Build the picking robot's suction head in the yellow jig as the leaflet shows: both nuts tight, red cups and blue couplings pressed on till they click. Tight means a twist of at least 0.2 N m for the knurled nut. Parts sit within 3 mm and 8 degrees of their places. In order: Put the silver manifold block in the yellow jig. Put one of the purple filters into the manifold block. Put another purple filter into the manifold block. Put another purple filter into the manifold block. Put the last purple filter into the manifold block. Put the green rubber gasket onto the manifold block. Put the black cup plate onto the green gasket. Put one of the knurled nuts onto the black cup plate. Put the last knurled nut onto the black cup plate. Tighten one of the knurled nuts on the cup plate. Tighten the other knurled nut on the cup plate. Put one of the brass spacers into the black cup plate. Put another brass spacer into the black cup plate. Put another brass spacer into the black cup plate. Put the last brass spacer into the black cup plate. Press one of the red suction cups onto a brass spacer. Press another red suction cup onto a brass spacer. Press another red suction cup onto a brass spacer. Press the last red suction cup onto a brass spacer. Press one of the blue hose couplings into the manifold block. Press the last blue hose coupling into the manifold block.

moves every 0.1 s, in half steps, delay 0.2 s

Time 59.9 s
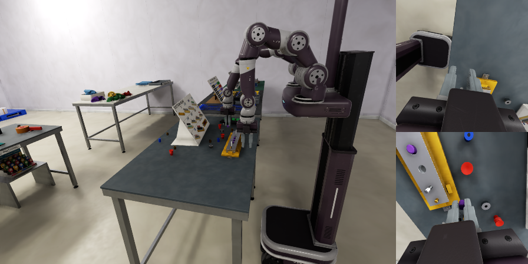C522 R544624580500600501407500536012e580507577 L554616482501600500404501529025e561489482

R539508420498492501500
R534516440498492499500
R521524465
R511524486500498500500
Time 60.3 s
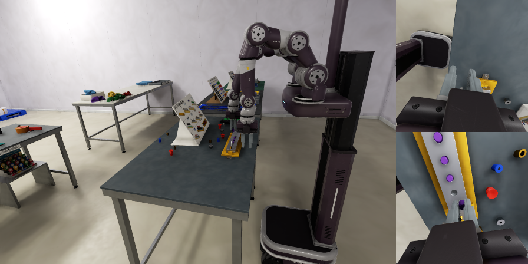C522 R551626563500600501405500531012e582506565 L554616482501600500404501529025e561489482

R503516497500498500500
hold
hold
hold
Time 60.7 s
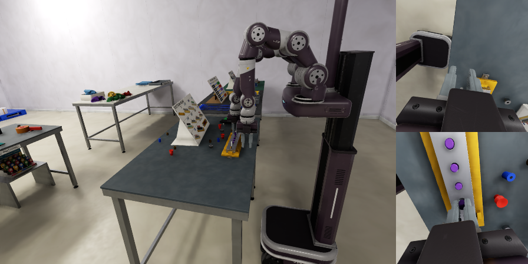C522 R552630561501600500404501529012e581509564 L554616482501600500404501529025e561489482

hold
L502498501
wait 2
R503502503
R503506503499500502500
R502510501
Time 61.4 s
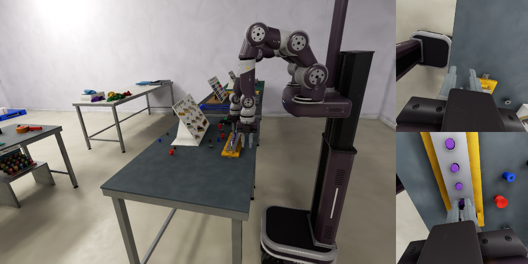C522 R552630561501600500404501529012e581509564 L554616482501600500404501529025e561489482

R502514501
R502516501
R502514501
hold
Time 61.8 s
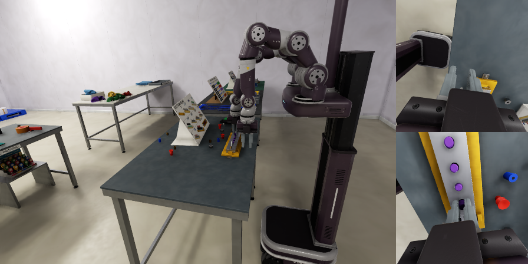C522 R552633561500600500404500529012e580512564 L554616482501600500404501529025e561489482

hold
hold
hold
R502500499500500500513
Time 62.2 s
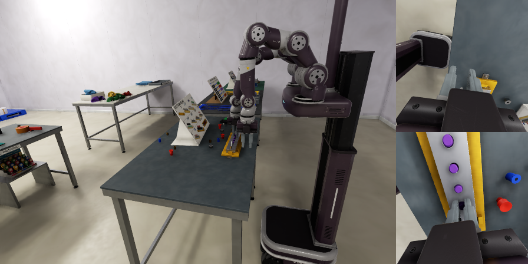C522 R552634561500600500404500529012e580513564 L554616482501600500404501529025e561489482

hold
hold
R502498501
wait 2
R502486501
R503472503500502500500
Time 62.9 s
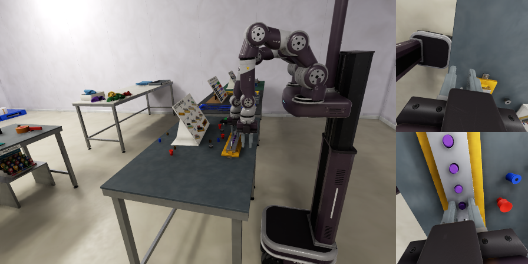C522 R552634561500600500404500529025e580513564 L554616482501600500404501529025e561489482

R504456513500506500500
R509450529500512500540
R511462551500524500540
R516482568499532498521
